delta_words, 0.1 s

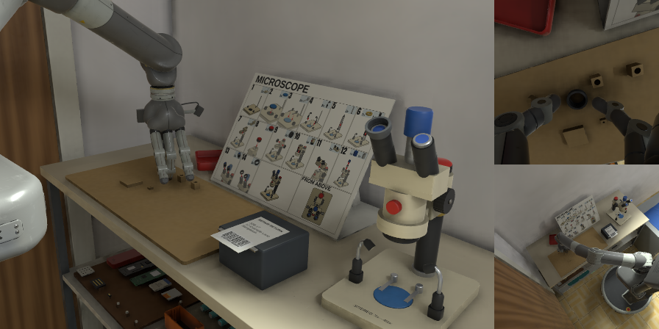R -202 432 1192, 0 100 -2, 35 -2 -94, 47, tips 0 -36 176, 30 125 157, 0 34 178, -30 125 157. Base. Camera 473, 0 34 94, 100 -1 0

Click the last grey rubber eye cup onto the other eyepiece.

R right 1 down 10 near 1 tipaway 0 open 1i500500500m500500500r500500501 B500500500
